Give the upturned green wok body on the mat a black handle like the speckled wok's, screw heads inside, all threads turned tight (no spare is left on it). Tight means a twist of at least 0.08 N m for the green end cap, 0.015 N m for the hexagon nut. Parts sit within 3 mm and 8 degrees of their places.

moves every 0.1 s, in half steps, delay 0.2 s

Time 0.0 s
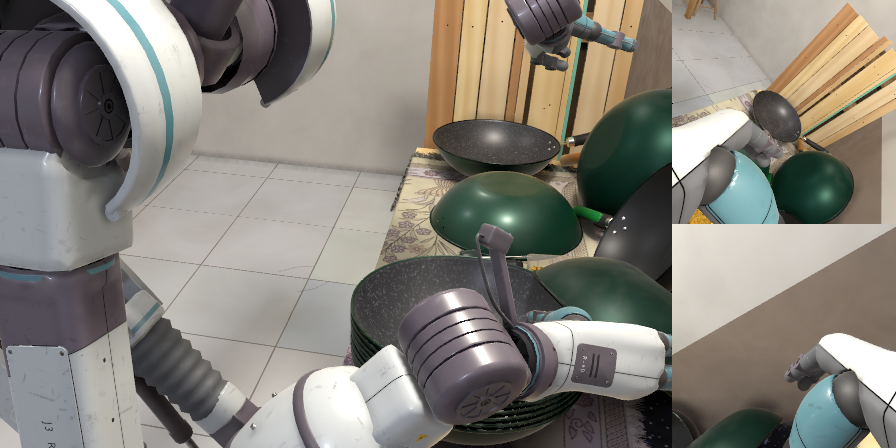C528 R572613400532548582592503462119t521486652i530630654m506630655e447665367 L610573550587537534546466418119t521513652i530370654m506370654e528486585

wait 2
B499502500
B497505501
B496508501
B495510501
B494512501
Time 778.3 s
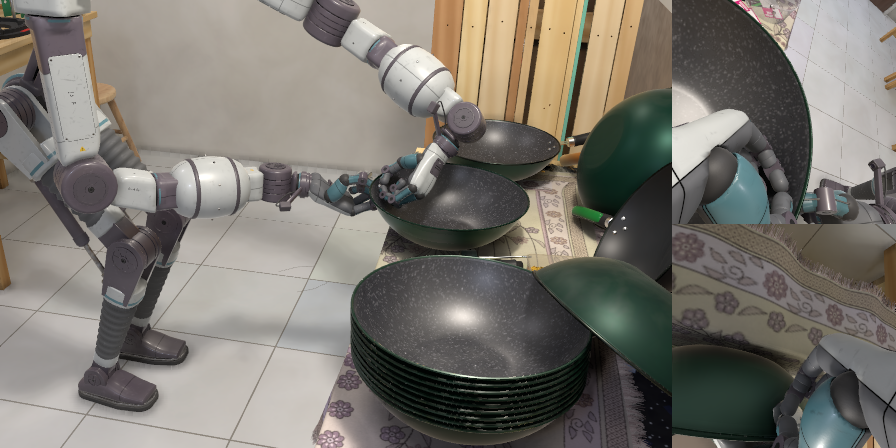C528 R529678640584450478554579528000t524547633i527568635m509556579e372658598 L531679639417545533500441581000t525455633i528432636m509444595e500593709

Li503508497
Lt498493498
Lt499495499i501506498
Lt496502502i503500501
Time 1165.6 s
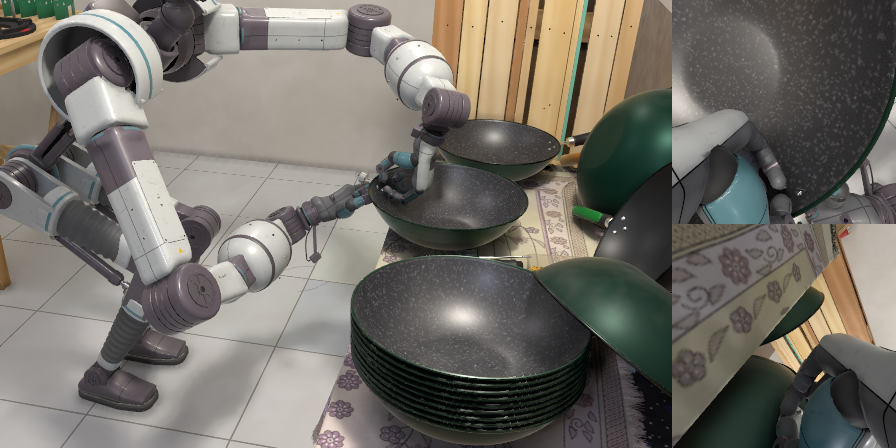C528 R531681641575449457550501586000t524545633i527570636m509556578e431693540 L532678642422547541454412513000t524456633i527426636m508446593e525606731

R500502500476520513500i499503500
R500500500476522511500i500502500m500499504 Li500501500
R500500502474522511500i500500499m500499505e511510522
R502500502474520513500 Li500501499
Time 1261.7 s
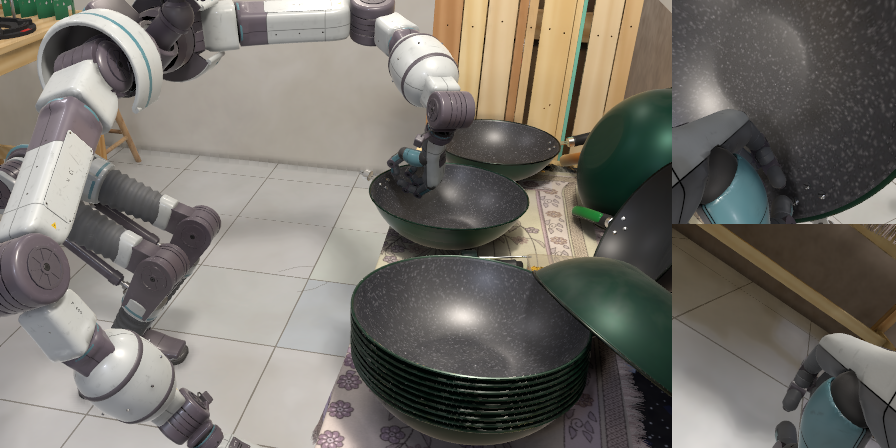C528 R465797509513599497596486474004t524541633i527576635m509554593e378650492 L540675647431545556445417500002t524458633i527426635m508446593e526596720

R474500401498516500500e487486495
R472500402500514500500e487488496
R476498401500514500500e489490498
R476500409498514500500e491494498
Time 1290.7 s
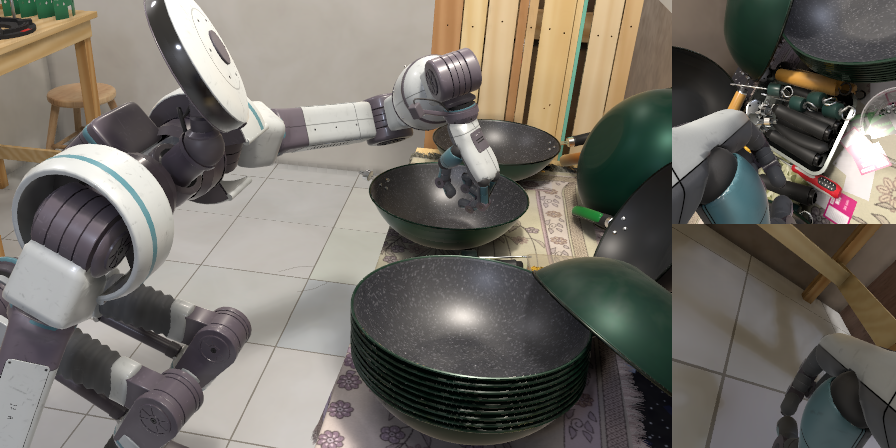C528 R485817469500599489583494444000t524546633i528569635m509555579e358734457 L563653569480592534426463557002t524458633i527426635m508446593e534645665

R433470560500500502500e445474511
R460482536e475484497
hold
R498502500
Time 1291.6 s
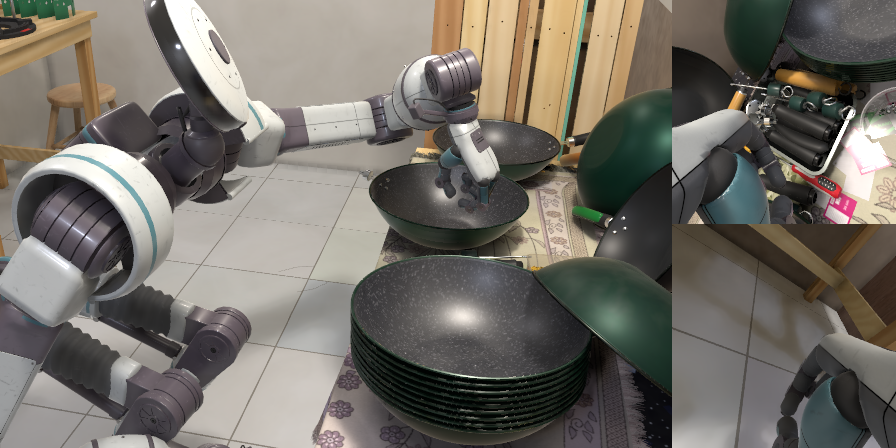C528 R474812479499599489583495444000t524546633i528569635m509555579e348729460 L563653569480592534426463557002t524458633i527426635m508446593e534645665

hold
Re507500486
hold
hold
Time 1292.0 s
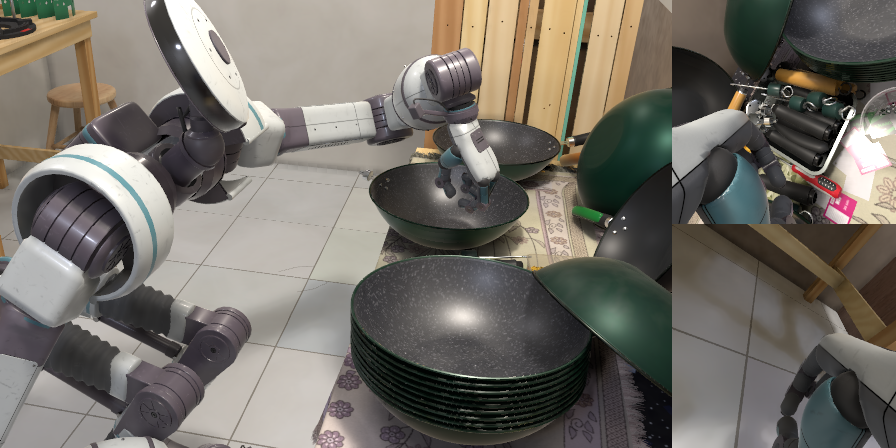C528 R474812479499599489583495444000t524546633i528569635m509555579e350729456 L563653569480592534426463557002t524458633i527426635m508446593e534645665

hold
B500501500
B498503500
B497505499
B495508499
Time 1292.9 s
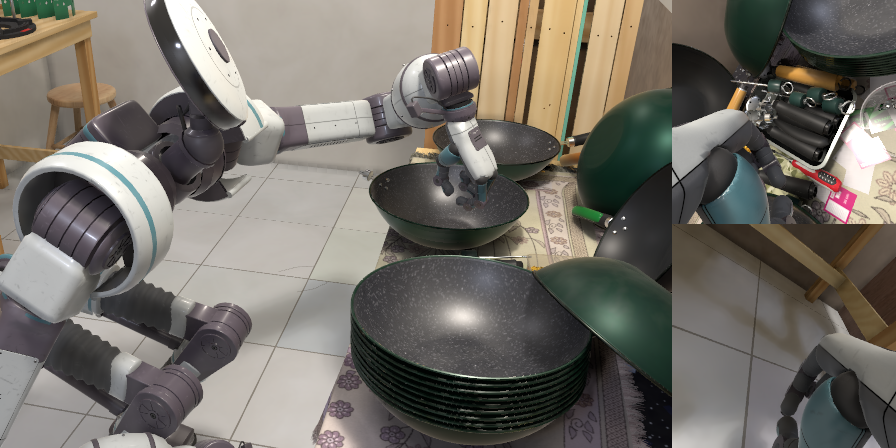C528 R473812485499599489582495444000t524546633i528569635m509555579e349729461 L562653574480592534427463557002t524458633i527426635m508446593e534645670

B488521497
B487524497
B485526497
B484527497
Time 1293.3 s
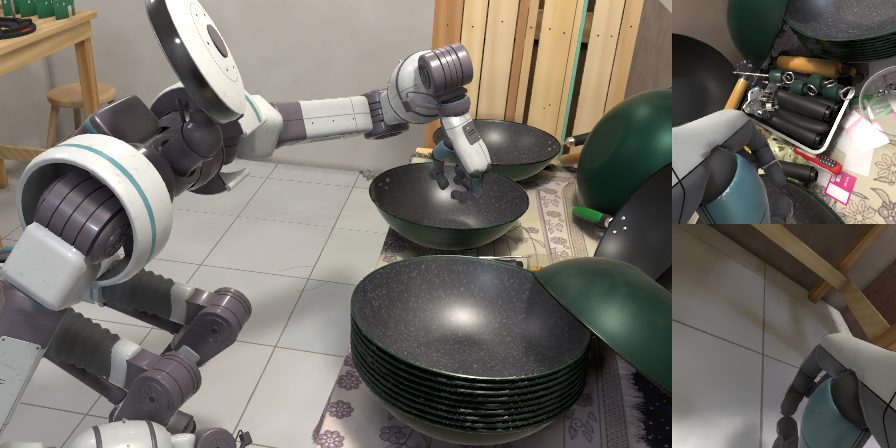C528 R470812494499599489582495443000t524546633i528569635m509555579e346729471 L561653583480592534427463558002t524458633i527426635m508446593e533645679

B483529497
B482531497
B481533496
B480535496
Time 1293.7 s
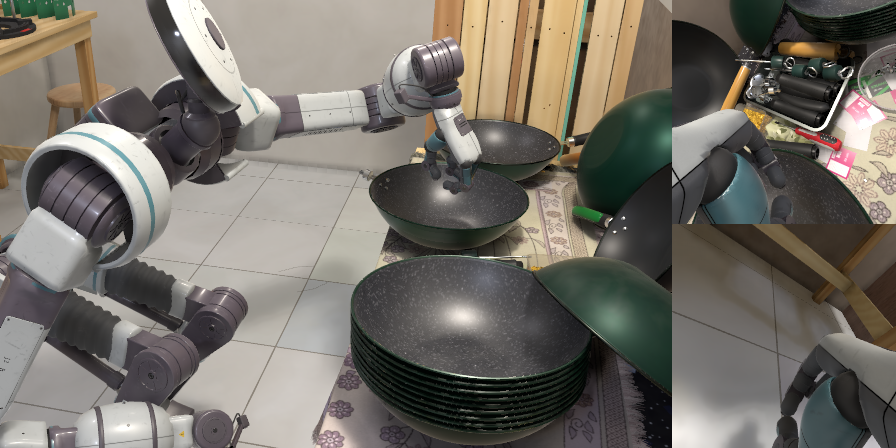C528 R467812506499599489581495442000t524546633i528569635m509555579e342729486 L558653594480592534428463558002t524458633i527426635m508446593e531645692

B480536496
B479537496
B478537496
B478538495
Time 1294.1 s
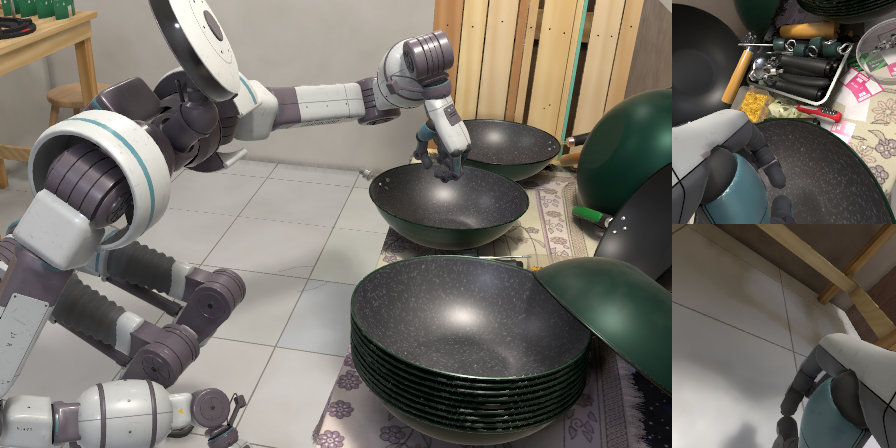C528 R463812522499599489581495441000t524546633i528569635m509555579e338729504 L556653609481592535428463559002t524458633i527426635m508446593e529645708

B478539495
B477540495
B477540496
B477540496
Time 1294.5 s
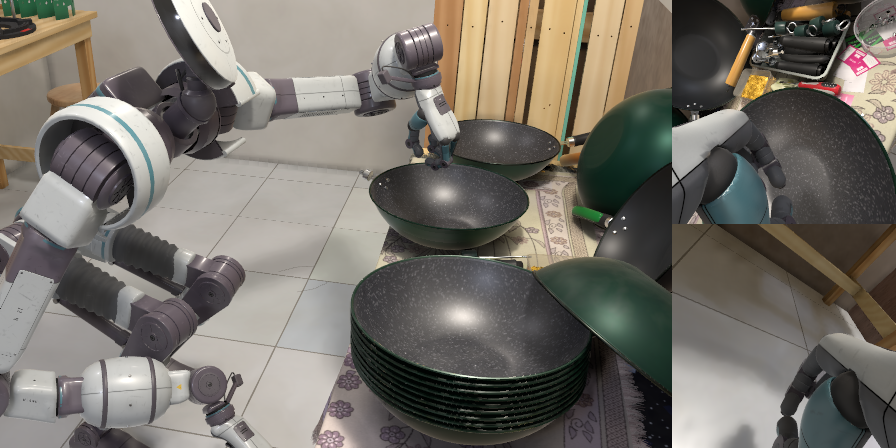C528 R459812542498599489580495440000t524546633i528569635m509555579e334729524 L552653628481592535429463560002t524458633i527426635m508446593e528645725

B477540496
B477540495
B478539495
B478538496
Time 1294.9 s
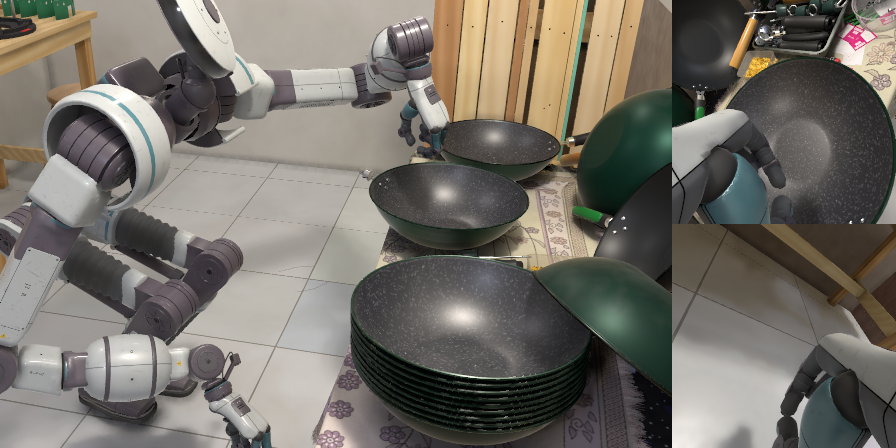C528 R455812561498599489579495439000t524546633i528569635m509555579e329729545 L549653645482592535430463561002t524458633i527426635m508446593e526645743

B478538496
B479537496
B480535496
B481534496
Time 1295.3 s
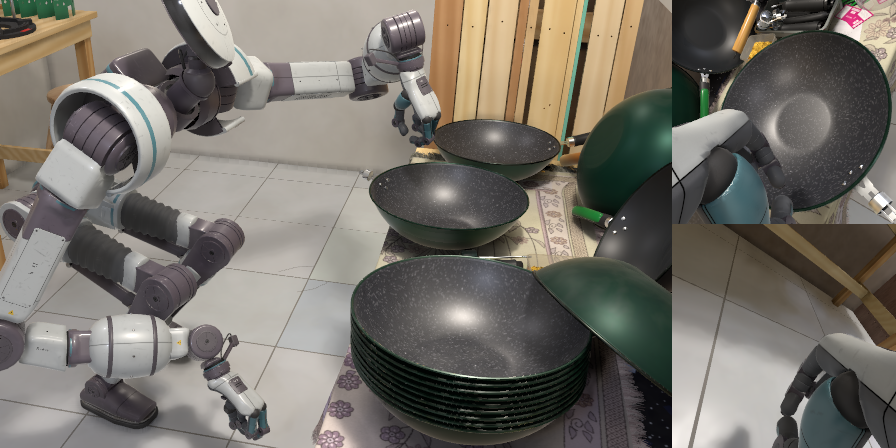C528 R451812579498599489578495438000t524546633i528569635m509555579e326729564 L547653662482592535431463562002t524458633i527426635m508446593e525645760

B481532496
B482531496
B483529497
B485527497
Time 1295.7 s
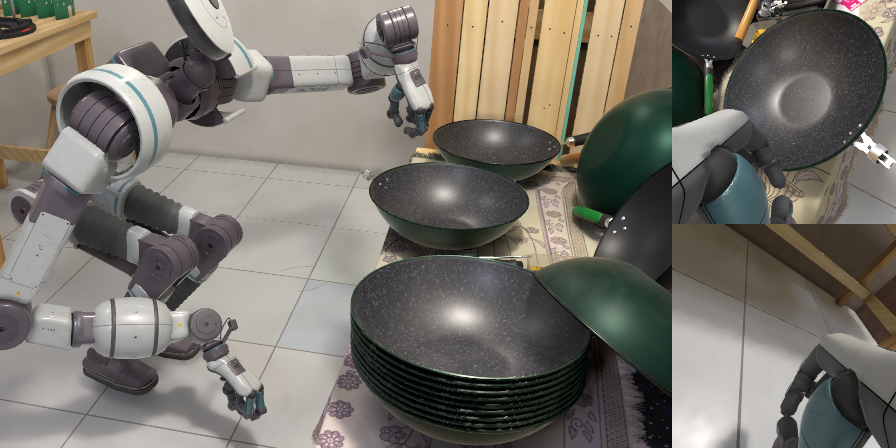C528 R449812592498599489578495437000t524546633i528569635m509555579e323729581 L545653675483592535432463563002t524458633i527426635m508446593e524645774

B486525497
B487522497
B488520498
B490518498
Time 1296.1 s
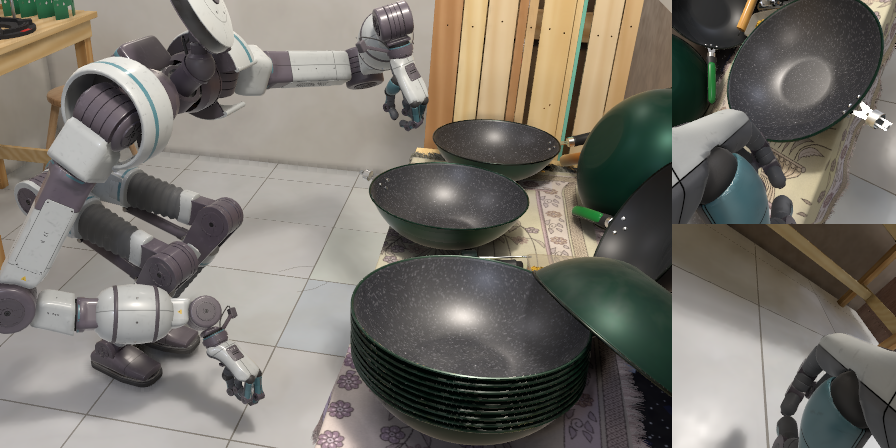C528 R446812605498599489577495436000t524546633i528569635m509555579e320729594 L544653686483592536432463563002t524458633i527426635m508446593e524645785

B491515498
B493513499
B494510499
B496507499
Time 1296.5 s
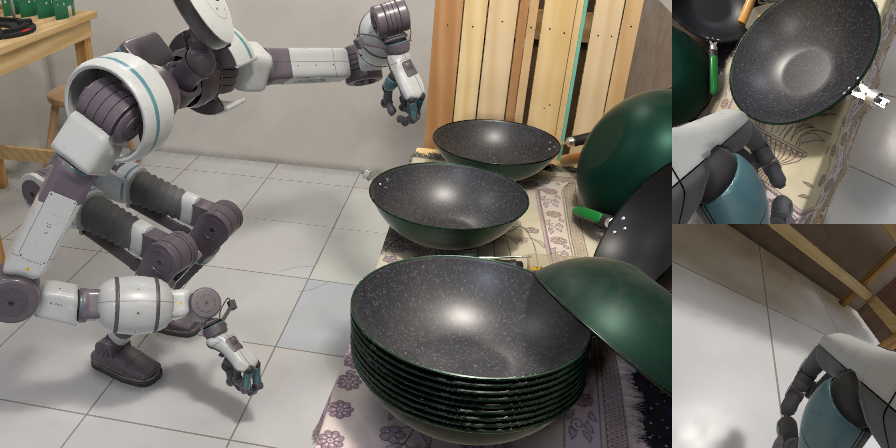C528 R445812613498599489577495436000t524546633i528569635m509555579e319729602 L543653693483592536432463564002t524458633i527426635m508446593e524645792

B497504499
hold
hold
hold
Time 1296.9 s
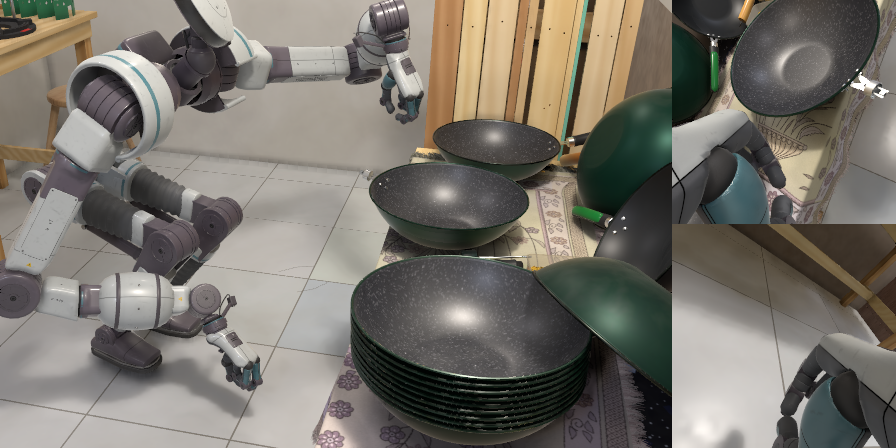C528 R444812616498599489576495436000t524546633i528569635m509555579e319729604 L543653696483592536433463564002t524458633i527426635m508446593e523645795

hold
hold
R500498500 L500498500
R500492500e500494500 L500492500e501502494
R500484500e498486500 L500484500e502502489
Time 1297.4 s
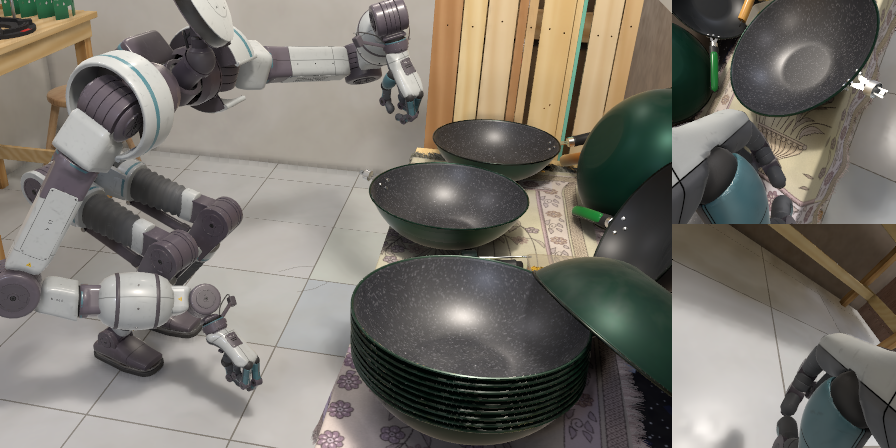C528 R444812616498599490576495436000t524546633i528569635m509555579e319729604 L543653696483592536433463564002t524458633i527426635m508446593e524645794

R500474500e498480500 L498472500e502494489
R500464500e498474500 L498462500e502484487
R500454500e496468499 L498452500e501476485
R502448500e496464499 L498448500e501470485
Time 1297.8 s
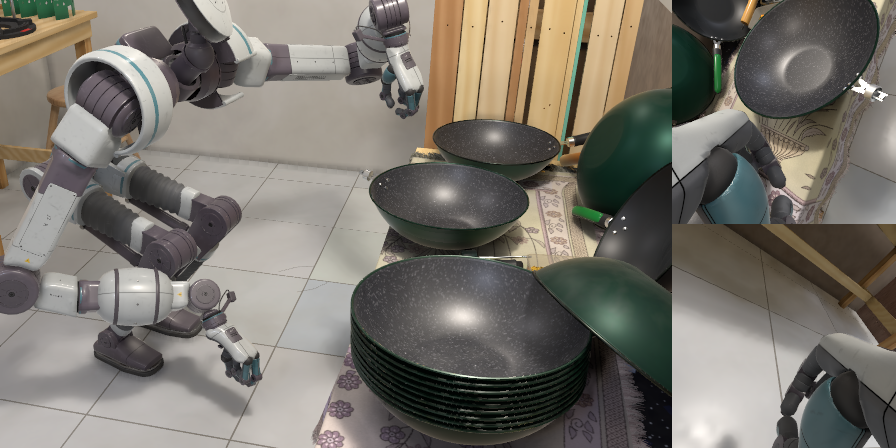C528 R444806616498599490576495436000t524546633i528569635m509555579e318725604 L542647696483592536433463564002t524458633i527426635m508446593e524643792

R502450500e498464500 L498450500e498464490
R502454500e498462500 L500456500500500498500e495460495
R502458500e498462502 L500458500e491460498
R502458500500500498500e498460502 L500456500e491458498
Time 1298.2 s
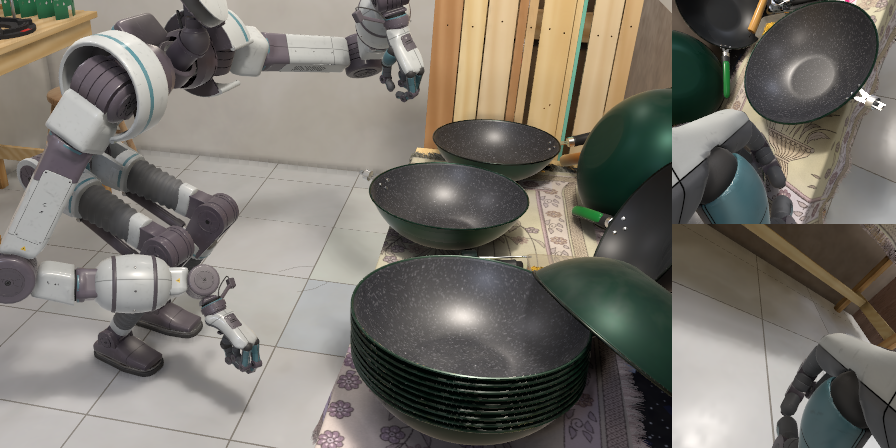C528 R445794616498599490576495436000t524546633i528569635m509555579e318717604 L542635696484592536432464564002t524458633i527426635m508446593e523636790

R500456500e498460500 L500454500e491456498
R500458498e500460500 L500458500e491460498
R502458498e500460502 L500460500e491460498
R502458500e500460502 L500458500e491460498
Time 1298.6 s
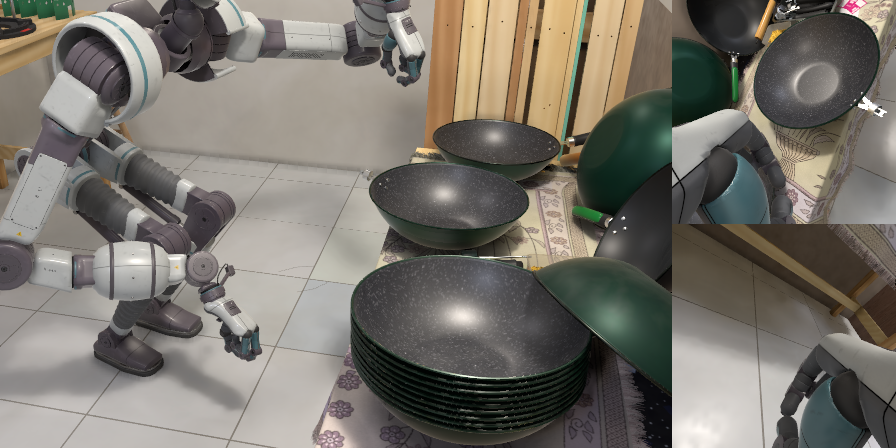C528 R445786615499599489576494436000t524546633i528569635m509555579e317708605 L542626696484592535432464564002t524458633i527426635m508446593e522627789

R500460500e500460500 L500458500e491460498
R500462500e500460500 L500462500e489462498
R500460500e500460502 L500460500e489460498
R500458500e500460502 L500458500e491460498
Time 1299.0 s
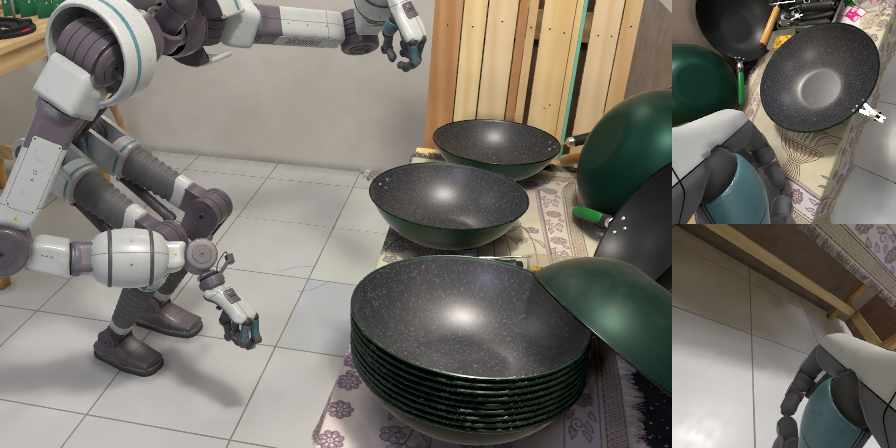C528 R445776615499599489576494436000t524546633i528569635m509555579e317699605 L542616696484592536432464564002t524458633i527426635m508446593e520618789

R500462500e500460500 L500462500e491462498
R500462500e502460500 L500464500e491464498
R500460500e500460502 L502460500e491462498
R498462500e500460502 L502462500e491460498
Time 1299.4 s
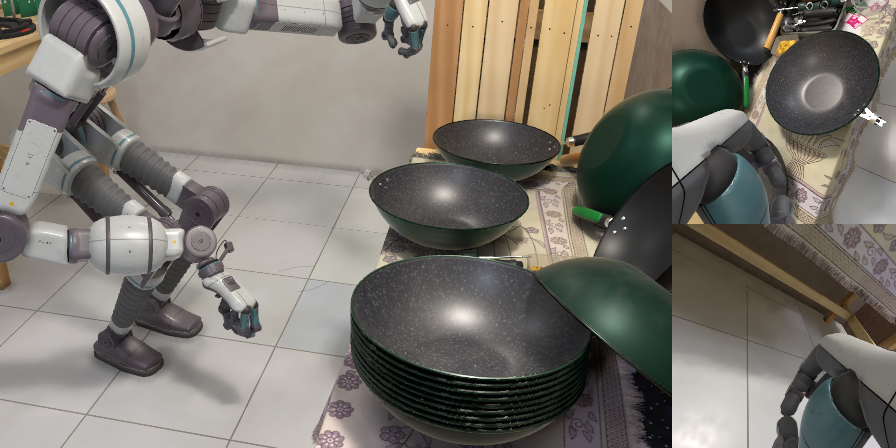C528 R445768615499599489576494436000t524546633i528569635m509555579e317691605 L542609696484592536432464564002t524458633i527426635m508446593e518610788

R498462500e500460500 L500462500e491460498
R498460500e500460500 L500462500e493462497
R498462500500500502500e500462502 L502462500500500500500e493462497
R498466500e502462502 L502466500e493464497
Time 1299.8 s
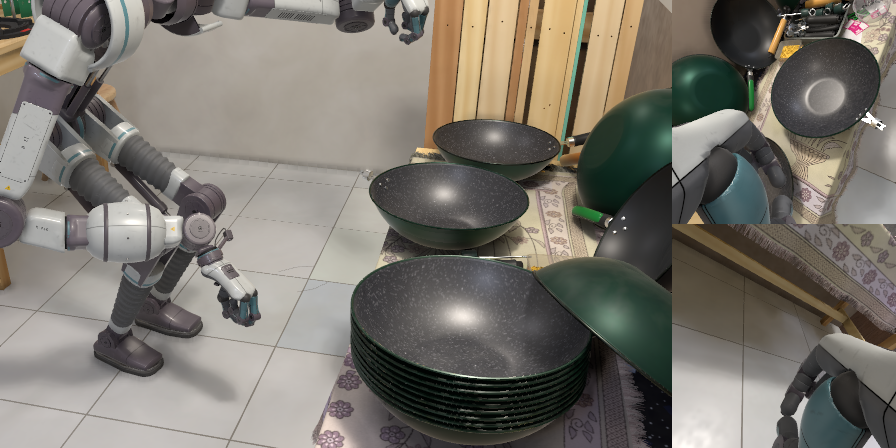C528 R445758615499599489576494436000t524546633i528569635m509555579e317682605 L542599696484592536432463564002t524458633i527426635m508446593e516601788

R500472500e502462502 L500472498e490464502
R498480500e502470500 L500482498e493474504
Re500486500 Le496488501
R498498500 L502500500500500502500
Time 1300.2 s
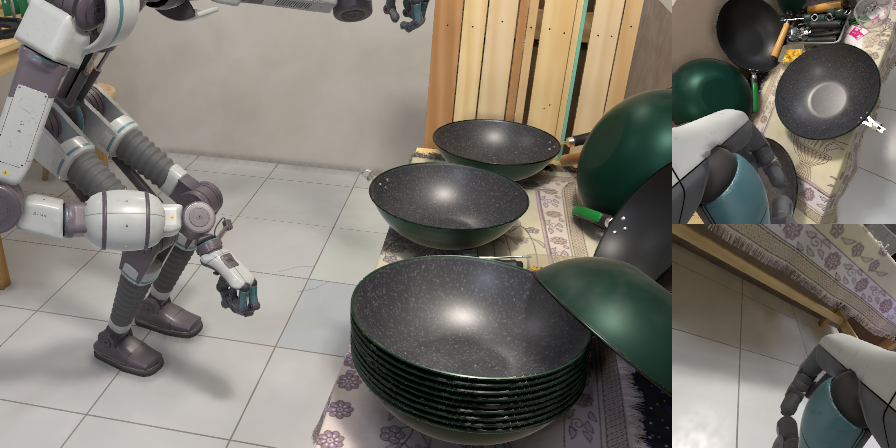C528 R444753616498599490576495436000t524546633i528569635m509555579e317674605 L542594696484592536432463564002t524458633i527426635m508446593e514594788

hold
hold
hold
hold
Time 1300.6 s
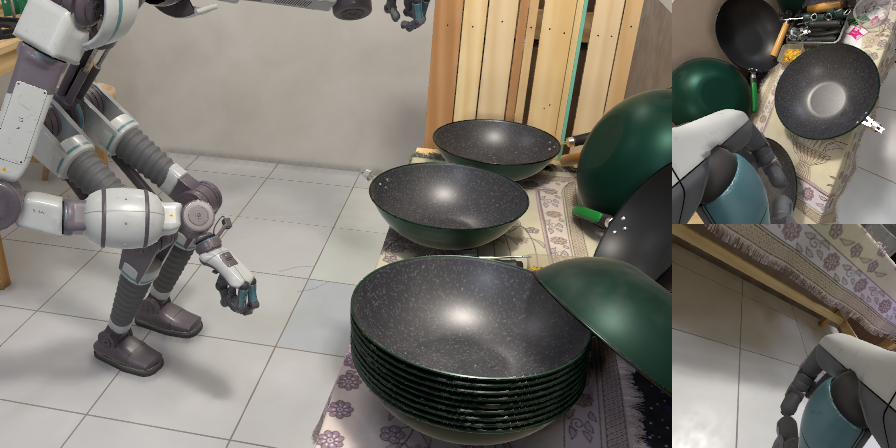C528 R444753616498599490576495436000t524546633i528569635m509555579e317674605 L543595696483592536433463564002t524458633i527426635m508446593e514594788

Lt500502502i499497503m500500501
Lt500511511i498485514m499501514
Lt500528520i499465520m498484541
Lt500542518i500454514m497447557
Lt500540509i505464504m498434545
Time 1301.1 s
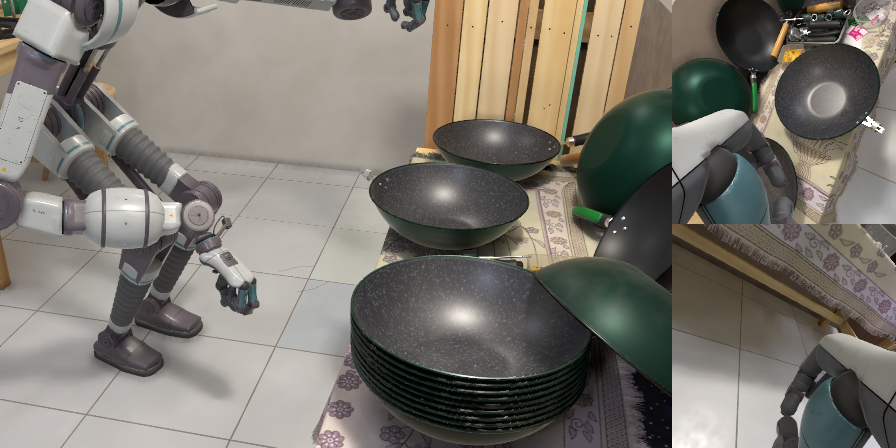C528 R444753616498599490576495436000t524546633i528569635m509555579e317674605 L543594696483592536433463564021t525469644i525409650m508446609e514594788

Lt498529500i505482499m499445521
Lt497515498i504492498m500468503
Lt497507498i501496499m500485500
L500500500t499500500i500501500m500498500
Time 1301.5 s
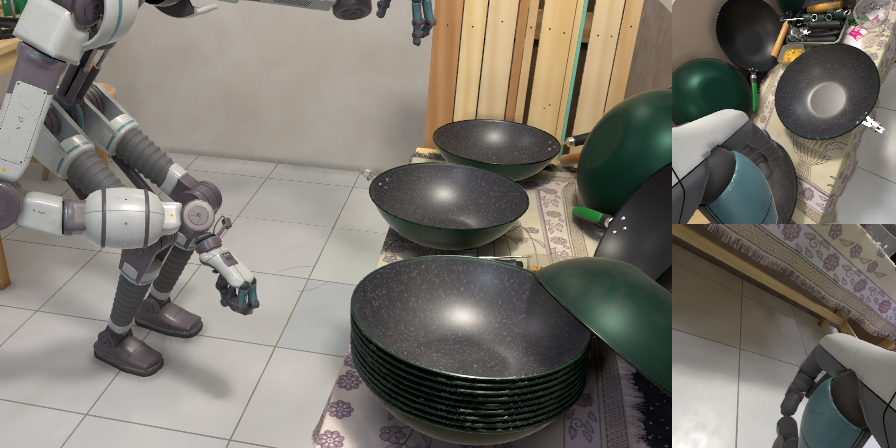C528 R444753616498599490576495436000t524546633i528569635m509555579e317674605 L543594696483592536433463564112t524509653i529373654m505381655e514594788

L504516497493504495500t500492501i500502500m500508500e488494523
L508540490480512492500t500488501i500506500m500512500e469498557
L512554489474516491500t500487501i500506499m500511500e458514567
L514560489469516490500t499488500i500505499m500510500
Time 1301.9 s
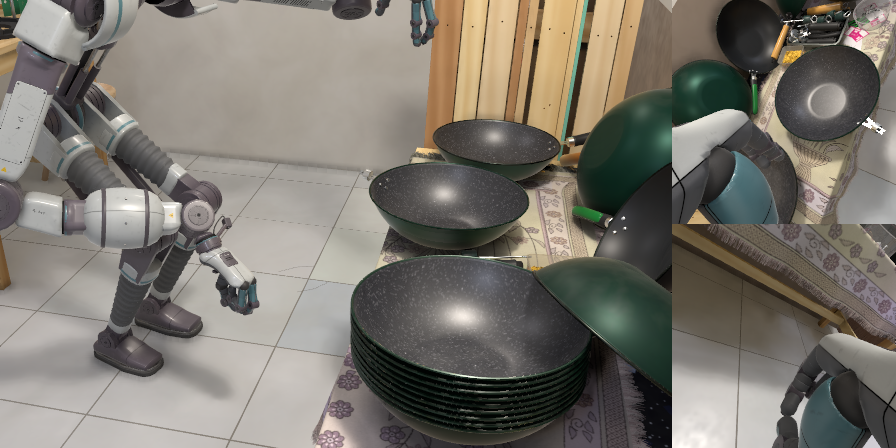C528 R444753616498599490576495436000t524546633i528569635m509555579e317674605 L543597695486593533433467567110t522508653i530378656m505377655e512593793

L515562485469516490500t499489500i500506499m500510500
L515562485469518490500t500489500i500508500m500511500
L516560487469518490500t500489500i500510500m500511500
L516562489469516490500t500489500i500511500m500511500
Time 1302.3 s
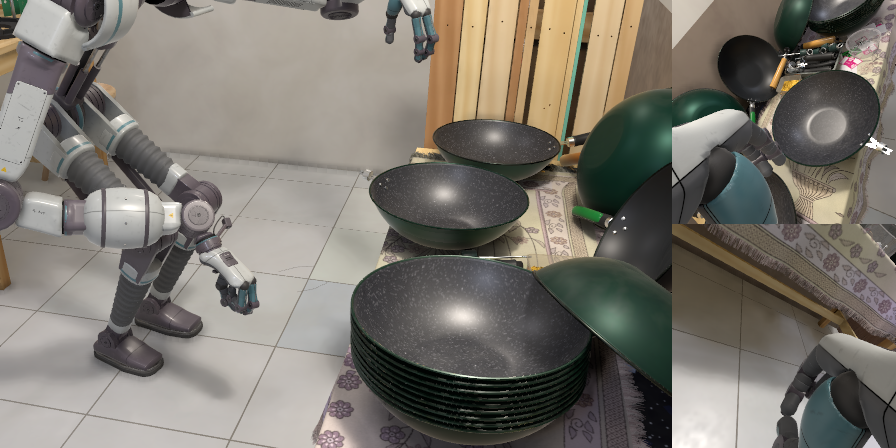C528 R444753616498599490576495436000t524546633i528569635m509555579e317674605 L547610691495599514441486580085t521493653i529385655m506391655e502600805

L516562487469516488500t500490500i500511500m500511500
L516562487469516488500t500491500i500511500m500506500
L516564487469516490500t500493500i500510500m500505500
L516564487469516490500t500499500i500505500m500504500
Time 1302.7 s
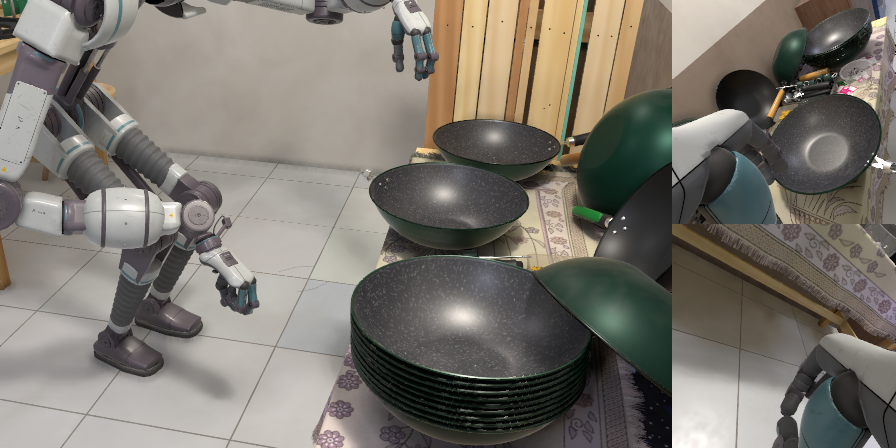C528 R444753616498599490576495436000t524546633i528569635m509555579e317674605 L550623687504600492452509587059t521481653i529399655m506404655e492606815

L515566485471518489500t500498500i500505500
L518564486471516489500m500501500e465546507
L518564486469516490500t500494499i500505499m500502499
L518564486469516490500t500499500i500502500m500501500
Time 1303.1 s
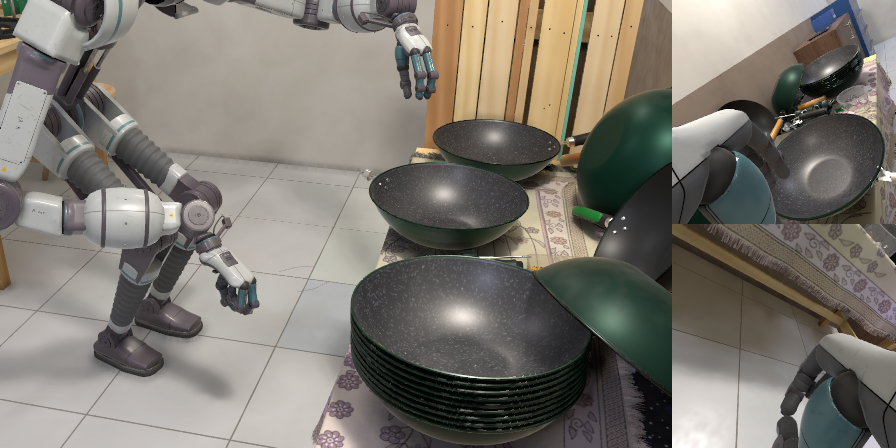C528 R444753616498599490576495436000t524546633i528569635m509555579e317674605 L554638682509594467466534588048t521476653i529408655m506409655e484614819

L518566486471516489500
L518566486471516489500
L520566486471516489500
L519566484471516489500
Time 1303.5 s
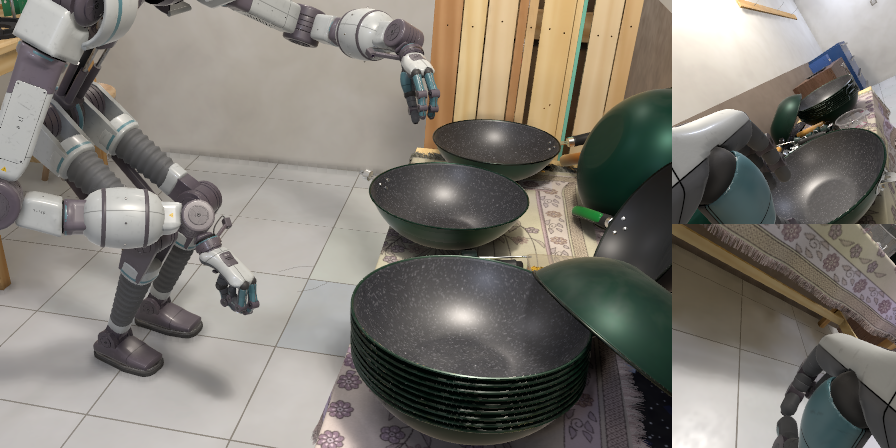C528 R444753616498599490576495436000t524546633i528569635m509555579e317674605 L558652678510584446480555581045t521475653i529410655m506410655e477630814

L514548487480512490500
L505522493
L500502500500500498500m500499500
L498500500
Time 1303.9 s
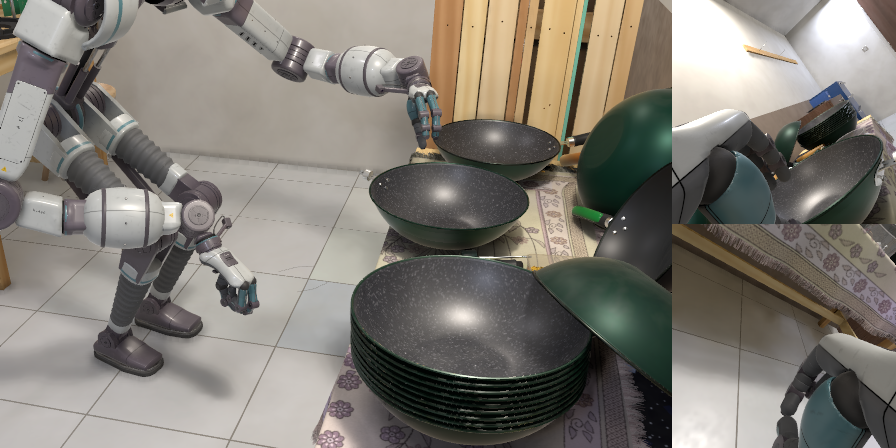C528 R444753616498599490576495436000t524546633i528569635m509555579e317674605 L561661676509574433490568573045t521475653i529410655m506410655e471647803

hold
hold
hold
L502500498
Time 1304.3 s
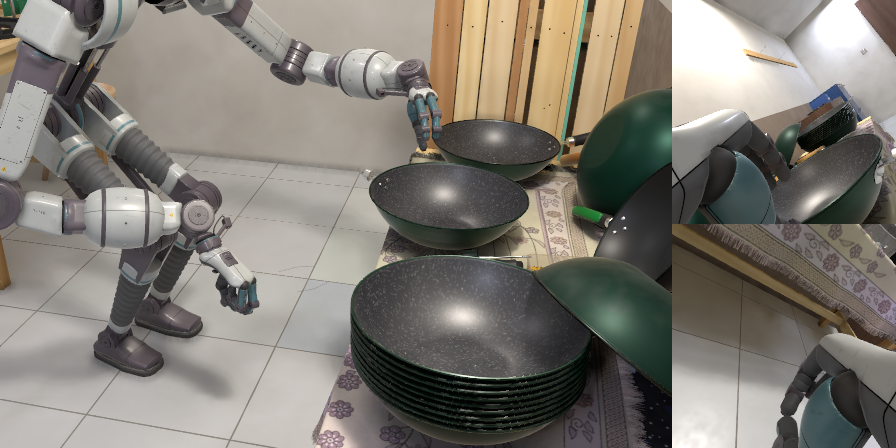C528 R444753616498599490576495436000t524546633i528569635m509555579e317674605 L561661675510574433490567573045t521475653i529410655m506409655e471647803

hold
hold
hold
L500514492t500497500i500503500m500502500
L503530483t500495500i500506500m500505500
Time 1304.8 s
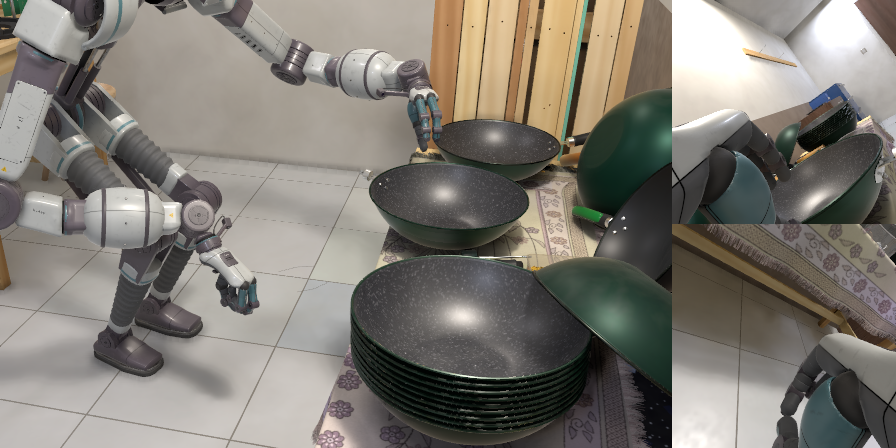C528 R444753616498599490576495436000t524546633i528569635m509555579e317674605 L561661675510574433490567573045t521475653i529410655m506409655e471647803

L504536479500502500500t500495500m500505500
L504534479t500495500i501505500m500505500
L502534479t500498500m500501500
L502534479t500494499i500505499m500502499e502514481
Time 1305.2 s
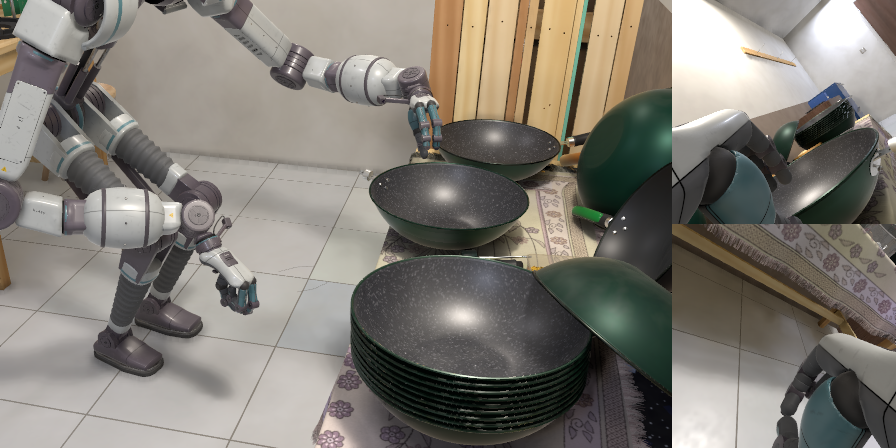C528 R444753616498599490576495436000t524546633i528569635m509555579e317674605 L561668671509574433491567573035t521470653i529416655m506414655e471651797

L504532477t500498500i500500499m500502500e504512481
L504530477t500499500i500499500
L502520487
hold
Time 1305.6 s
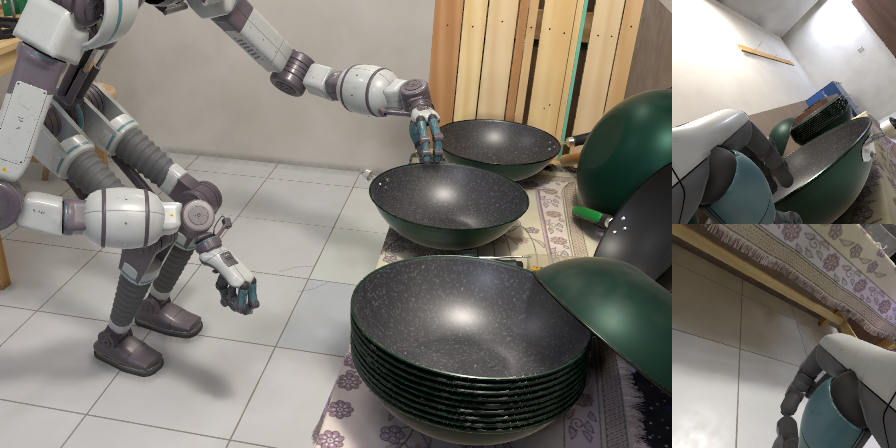C528 R444753616498599490576495436000t524546633i528569635m509555579e317674605 L562675667509574433491567573029t521466653i530418654m506416654e472654792

L500500500
hold
Lt500499500i500502500m500502500
Lt500495500i500505500m500505500
Li500505500m500505500
